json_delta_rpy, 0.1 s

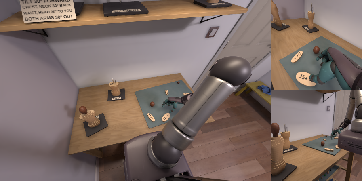R 336 -185 94, -22 40 -89, 87 49 0, 34, tips 15 13 125, 15 80 125, 6 44 74, -10 40 66, -21 39 60. Base. Camera 15 136 806, 61 -13 -78, -21 -98 0

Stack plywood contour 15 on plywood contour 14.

{"arm": {"position": {"x": -4.0, "y": -3.2, "z": -5.5}, "rotation": {"roll": -0.3, "pitch": 0.0, "yaw": 0.4}, "grip": 0.35}}
